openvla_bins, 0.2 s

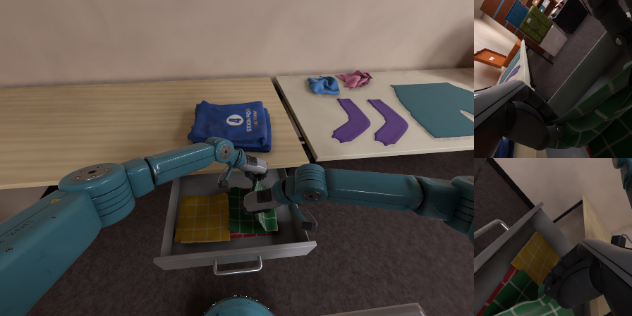R 52 168 560, -5 53 85, -100 -5 -2, 0, tips 13 46 121, 19 54 125, 4 54 124. L 69 75 663, 8 52 85, -99 14 1, 0, tips 16 -44 122, 19 -58 125, 4 -53 123. Base. Head -6 49. Camera 1330, 0 -66 -75

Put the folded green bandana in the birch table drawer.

119 133 134 130 125 131 0 128 128 128 128 128 128 128 128 128 121 132 133 128 124 132 0 128 128 128 128 128 128 128 128 128 128 128 128 128 128
